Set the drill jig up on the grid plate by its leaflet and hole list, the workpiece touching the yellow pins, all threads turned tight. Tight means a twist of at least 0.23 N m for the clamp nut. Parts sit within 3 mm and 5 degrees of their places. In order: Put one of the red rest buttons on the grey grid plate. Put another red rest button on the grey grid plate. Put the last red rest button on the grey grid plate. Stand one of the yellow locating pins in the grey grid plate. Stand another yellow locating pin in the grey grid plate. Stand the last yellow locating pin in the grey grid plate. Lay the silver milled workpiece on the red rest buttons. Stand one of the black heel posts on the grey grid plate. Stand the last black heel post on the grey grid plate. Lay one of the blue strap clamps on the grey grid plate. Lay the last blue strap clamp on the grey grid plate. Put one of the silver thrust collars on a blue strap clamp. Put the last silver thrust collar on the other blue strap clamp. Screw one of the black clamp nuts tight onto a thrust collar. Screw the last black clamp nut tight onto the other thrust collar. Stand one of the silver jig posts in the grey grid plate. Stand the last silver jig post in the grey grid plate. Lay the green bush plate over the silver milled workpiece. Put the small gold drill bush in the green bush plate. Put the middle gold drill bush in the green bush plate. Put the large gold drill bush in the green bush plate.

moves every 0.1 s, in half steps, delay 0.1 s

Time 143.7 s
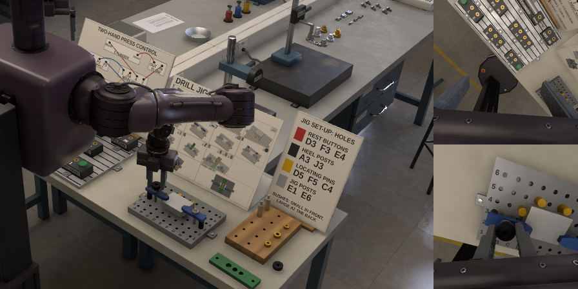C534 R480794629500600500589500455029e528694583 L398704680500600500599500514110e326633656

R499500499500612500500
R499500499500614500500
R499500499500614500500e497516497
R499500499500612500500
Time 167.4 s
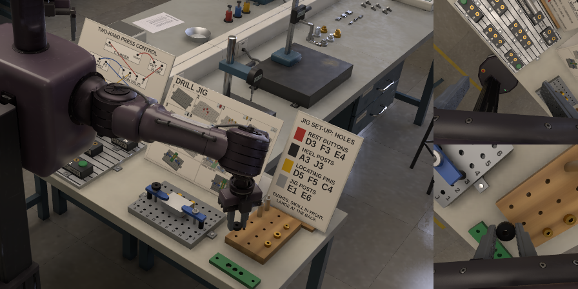C534 R537794591501600500590500543028e530686528 L398703680500600500599500514110e327633656

R430482539499428501500e513496542
R429484538500430500500e513496542
R425484539500438500500e513496553
R428486539500448500500
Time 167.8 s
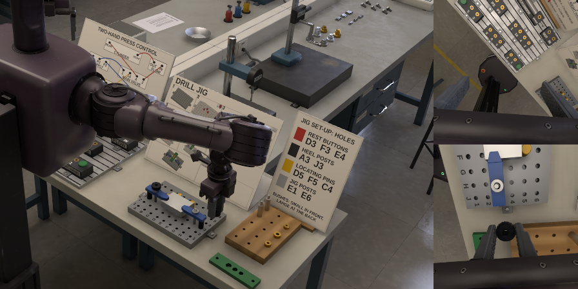C534 R522790600500600500554500584028e533685537 L398703680500600500599500514110e327633656

R444498530499468501500
R464512518
R485510508501500501500
R496502502
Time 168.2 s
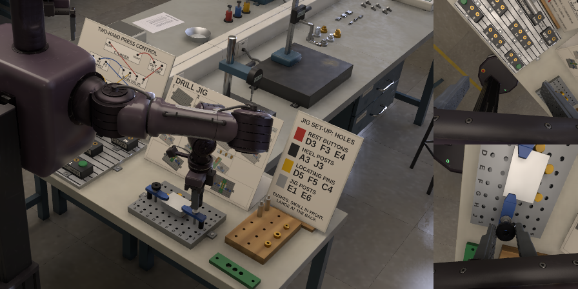C534 R510791607500600499531501595028e534685548 L398704680500600500599500514110e327633656

R500498497
hold
hold
hold
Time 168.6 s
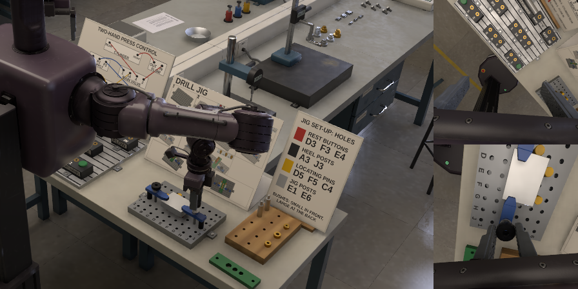C534 R510791607500600500531500595028e534685548 L398703680500600500599500514110e326633656

R499504499
R498508496
R498508496
R500506497
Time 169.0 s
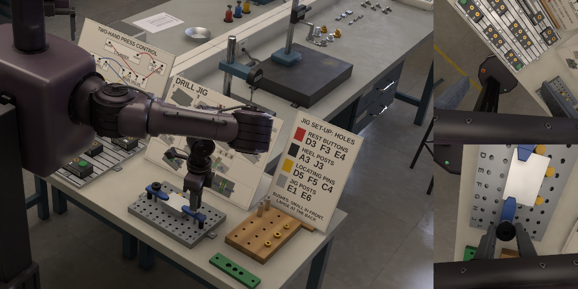C534 R510792607500600499531501595028e534686548 L398703680500600500599500514110e326633656

R499506499
R499506499
R499504499
R499502499501508499500
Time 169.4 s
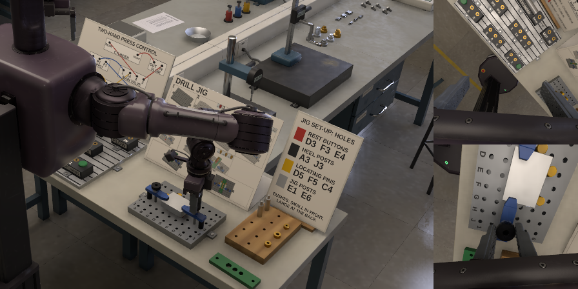C534 R510793607500600499531501595028e534686548 L398703680500600500599500514110e326633656

R499502499500548500500
R499502499500590500500
R499502499500610500500e500504503
R499502499500614500500
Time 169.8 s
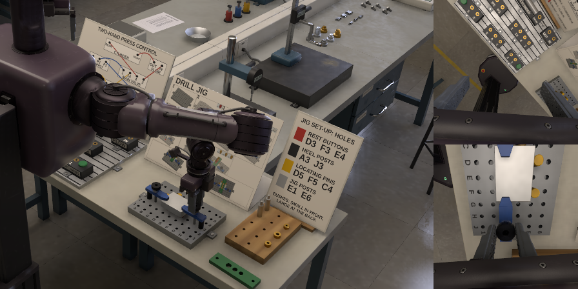C534 R510794607500600499570500571028e534687548 L398703680500600500599500514110e327633656

R500502497501614499500
R500502497501616499500
R500502497500616500500
R500502497500614500500
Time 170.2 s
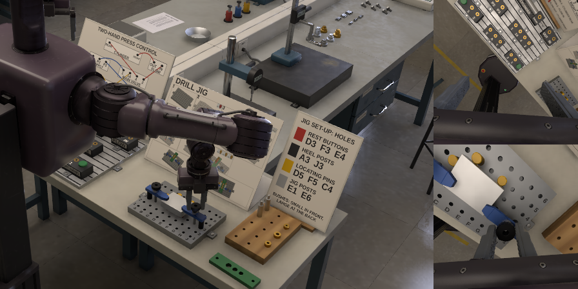C534 R510794607500600500600500492028e534689547 L398703680500600500599500514110e326633656

R498502496501614499500e499506501
R497502497500614500500
R497502497500614500500
R497502497500614500500
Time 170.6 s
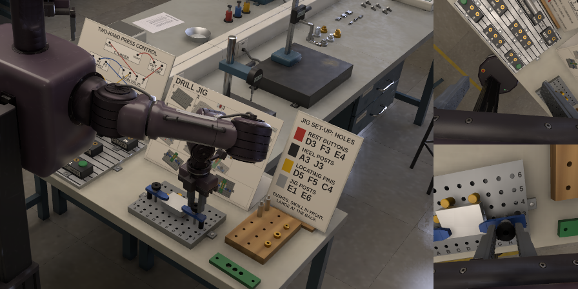C534 R510794607500600500559500419028e534691546 L398703680500600500599500514110e327633656

R497502497500614500500e500504503
R497502497500616500500
R497502497500616500500
R497502497500614500500
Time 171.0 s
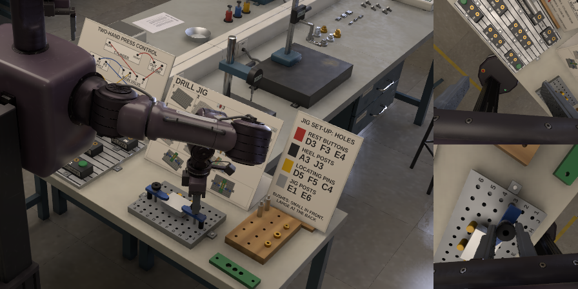C534 R510794607500600499475500403028e534692545 L398703680500600500599500514110e327633656

R497502497500614500500e500506500
R497502497501614499500
R496502499501614499500
R496502499500614500500e500506503
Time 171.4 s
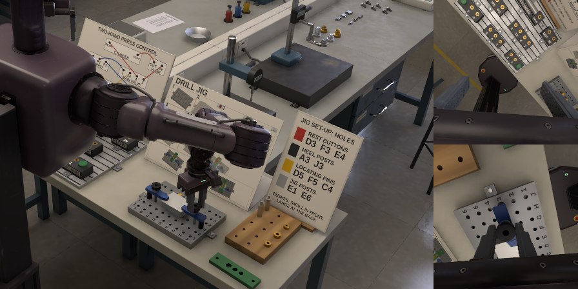C534 R510794607500600499416500447028e533693545 L398703680500600500599500514110e327633656

R496502499501614501500
R497502500503614500500
R497502500500614500500
R499502499500606500500e500502506
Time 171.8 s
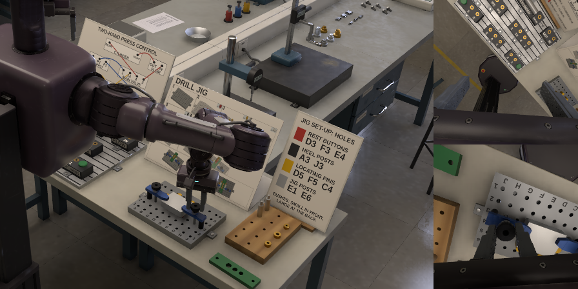C534 R510794607500600500409500540028e533695544 L398703680500600500599500514110e327633656

R499502499500566500500
R499502499500524500500
hold
hold
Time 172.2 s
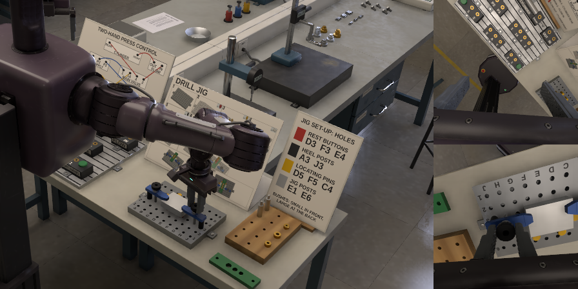C534 R510794607500600499432501573028e533694544 L398703680500600500599500514110e327633656

R499502499500500500510
R499502499500500500508
hold
hold
R499500499500492500500
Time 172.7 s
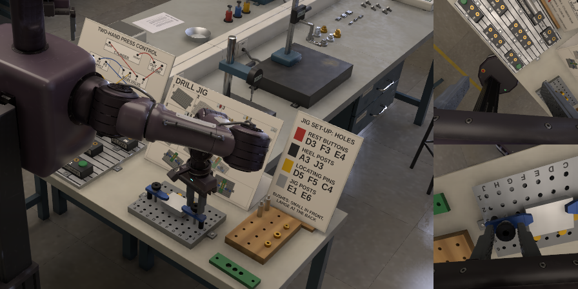C534 R510794607500600499432501573038e533695544 L398703680500600500599500514110e327633656

R499498499500452500500
R499496499500408500500
R499496499500390500500
R499498499500386500500
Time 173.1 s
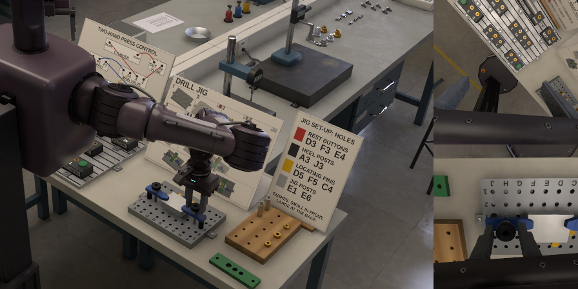C534 R510794607500600499406500534036e533694544 L398703680500600500599500514110e326633656

R497498500500386500500e503490508
R499498499500386500500
R499498499500386500500
R499500499500386500500
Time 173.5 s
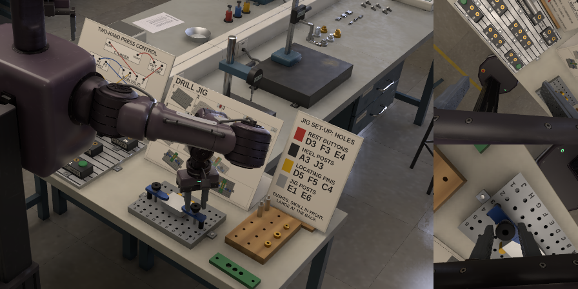C534 R510794607500600499409500459036e533693545 L398703680500600500599500514110e327633656

R499500499500386500500
R499498499500386500500e502494507
R499498499500386500500
R499498499500386500500
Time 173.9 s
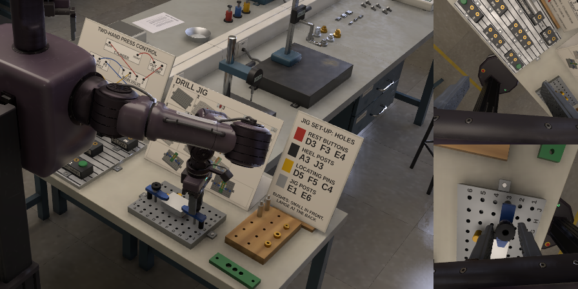C534 R510794607500600499474499403036e534692545 L398703680500600500599500514110e327633656

R499500499500386500500e503488508
R499498499500388500500
R499498499500388500500
R499500499500386500500
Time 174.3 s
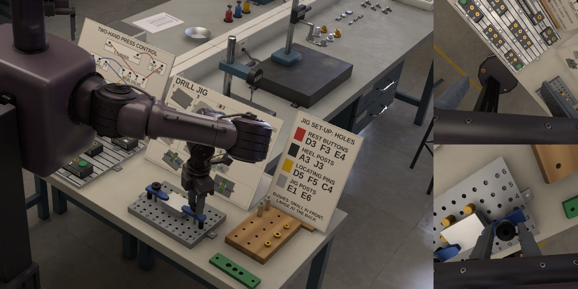C534 R510794607500600499566499425036e534690547 L398703680500600500599500514110e327633656

R499498499500386500500
R499498499500386500500
R499498499500386500500e502492507
R499500499500386500500
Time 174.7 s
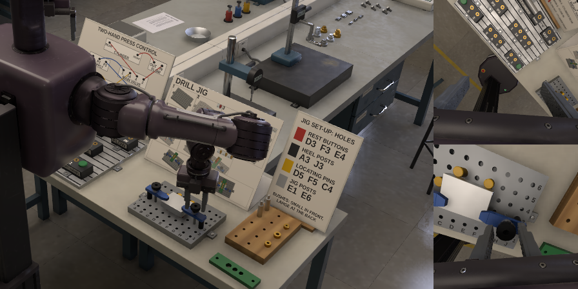C534 R510794607500600499600500492036e534689547 L398703680500600500599500514110e326633656

R499498499500386500500
R500498497500386500500e500488511
R499498499500386500500
R499498499500394500482
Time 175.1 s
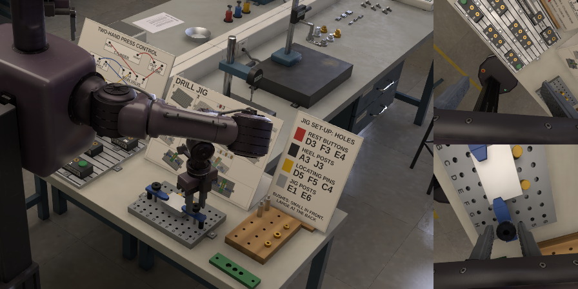C534 R510794607500600500561500579036e534687548 L398704680500600500599500514110e327633656

R497500497500436500500
R499500499500478500500
hold
R499498499
